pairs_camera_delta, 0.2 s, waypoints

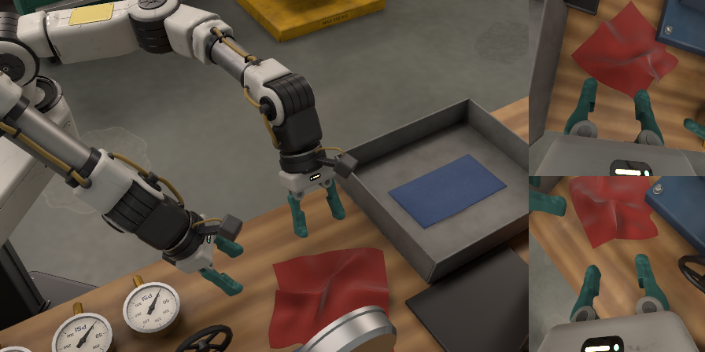R -47 134 796, 62 53 59, 1 74 -68, 50. L 85 67 842, 27 91 31, -86 37 -34, 53. Camera 757, 0 -68 -73

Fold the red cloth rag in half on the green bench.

R: position x=+0 y=+0 z=+0 grip=+1 | L: position x=-7 y=+23 z=-11 rotation rx=+1.0 ry=+6.0 rz=+7.5 grip=+2
